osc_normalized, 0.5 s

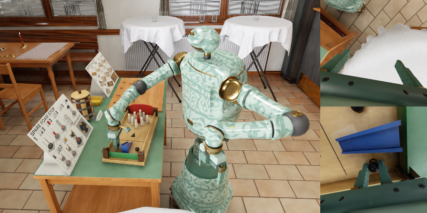R 579 -106 53, 1 0 -100, 60 80 0, 23. L 337 422 199, 0 0 -100, 0 100 0, 110. Base. Camera 843 975 942, -39 -77 -51, -89 46 -2

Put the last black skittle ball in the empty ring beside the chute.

[-0.002, -0.001, -0.076, 0.000, 0.000, 0.000, 0.76, 0.000, 0.000, 0.000, 0.000, 0.000, 0.000, -1.00, 0.000, 0.000, 0.000]
